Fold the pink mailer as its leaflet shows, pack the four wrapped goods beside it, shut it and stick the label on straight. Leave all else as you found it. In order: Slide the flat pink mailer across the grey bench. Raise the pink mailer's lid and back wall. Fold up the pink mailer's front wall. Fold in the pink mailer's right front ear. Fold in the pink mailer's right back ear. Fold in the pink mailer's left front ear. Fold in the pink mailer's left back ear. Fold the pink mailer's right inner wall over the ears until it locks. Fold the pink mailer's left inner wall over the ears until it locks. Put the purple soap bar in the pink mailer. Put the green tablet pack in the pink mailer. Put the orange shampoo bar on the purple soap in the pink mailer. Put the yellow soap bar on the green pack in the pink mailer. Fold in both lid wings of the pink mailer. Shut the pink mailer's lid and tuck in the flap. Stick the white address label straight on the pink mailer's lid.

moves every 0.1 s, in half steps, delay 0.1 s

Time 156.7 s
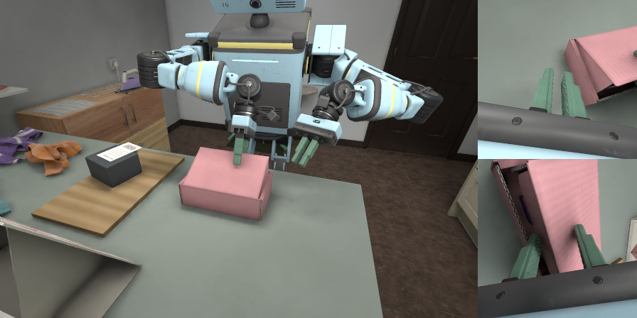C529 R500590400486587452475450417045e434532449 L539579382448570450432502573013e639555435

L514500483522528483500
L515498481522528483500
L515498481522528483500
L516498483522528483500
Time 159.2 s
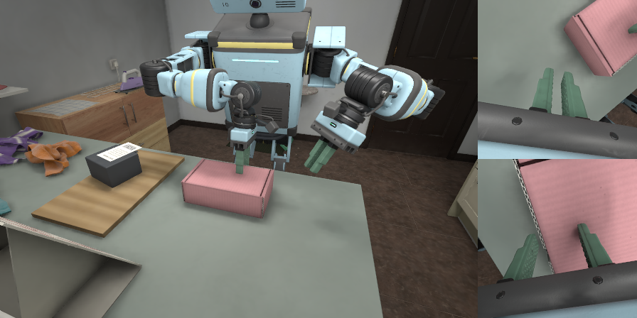C529 R502595406495599487470486406041e435536449 L545578376453588488460490591013e630550427

R433452514484508511500
R406476520477512515500
R392488524474514518500e422476538
R392486524474514518500e425474541
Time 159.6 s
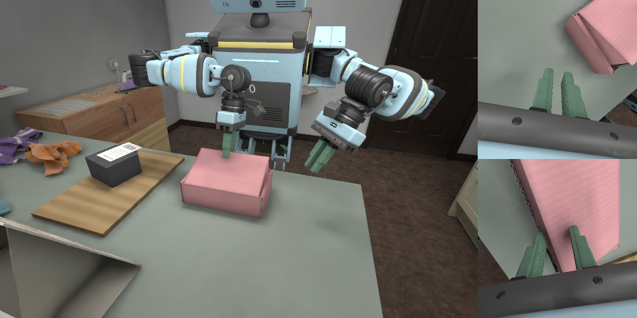C529 R489587409487596477466473410032e425531453 L545578377453588488460490591013e630550427

R394486523474514518500e426480547
R394486523474514518500e433486549
R392484524474514518500e436486552
R393488526477514519500
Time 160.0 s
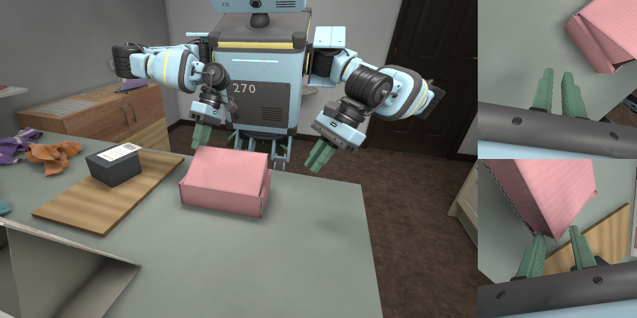C529 R463583415470586458462449423032e406526466 L545578376453588488460491591013e630550427

R394484523474512518500
R395484525474512518500
R395484527474514518500e447498568
R393482526474514518500e451498573
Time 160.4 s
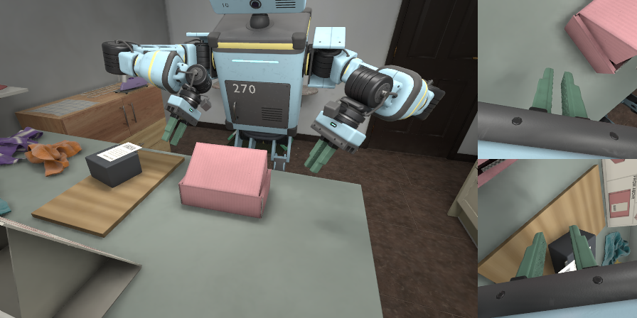C529 R443581420457574448463433435032e396526476 L544578377453588488460490591013e630550426

R395482525474514518500e454502576
R393486528475514520500e457510580
R395484527474514518500e464514582
R404484527476512518500e468512581
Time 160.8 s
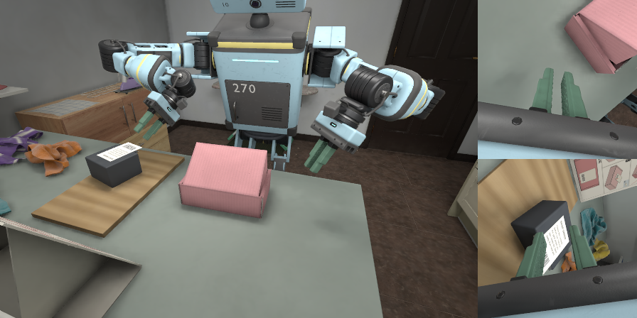C529 R418576426441553440469416456032e384527497 L544578377453588488460490591013e630550427

R441488518484508511500
R481496506
hold
hold
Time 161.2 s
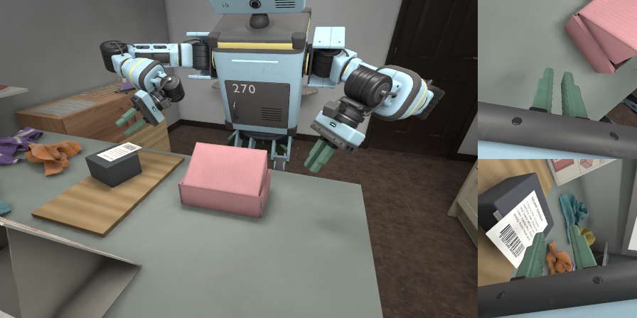C529 R407574429435544438473410466032e381528504 L544578377453588488460491591013e630550427

hold
hold
B498503499
B491509495
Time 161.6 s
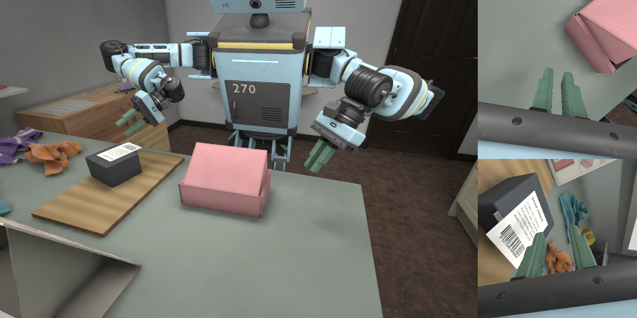C529 R407575429435544438473410466032e381528504 L544578377453588488460491591013e630550427

B483517490
B478522486
B479523487
B484517491
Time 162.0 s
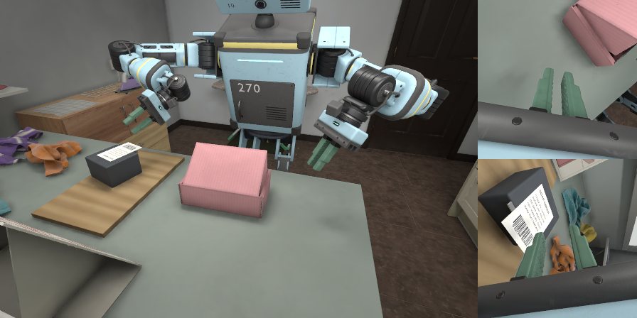C529 R412575436433544440472410466032e388528512 L548578380453588490462490592013e635550428

hold
R492504496500500500500
hold
hold
